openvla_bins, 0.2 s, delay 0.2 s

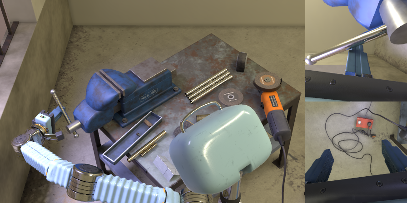R 534 91 1463, 6 70 71, -65 -52 56, 94. L -342 31 1897, 43 -56 70, -6 76 65, 0. Camera 1916, -6 -70 -72

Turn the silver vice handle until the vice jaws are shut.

128 128 128 128 128 128 255 151 147 107 128 128 128 0
